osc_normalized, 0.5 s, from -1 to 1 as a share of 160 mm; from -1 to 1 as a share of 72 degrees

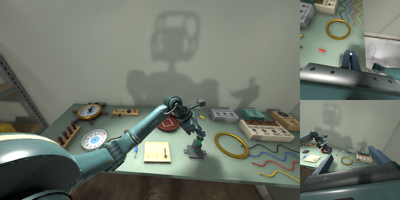R 322 -340 378, 87 48 -7, 47 -80 37, 110. L 533 2 149, 21 -68 -70, -96 -29 -1, 5. Base. Head 28 34. Camera 106 42 566, 74 39 -55, 47 -88 0

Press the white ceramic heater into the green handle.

[0.000, 0.000, 0.000, 0.000, 0.000, 0.000, -1.00, 0.001, 0.000, 0.068, 0.000, 0.000, 0.000, 1.00, 0.000, 0.000, 0.000, 0.000, 0.000]
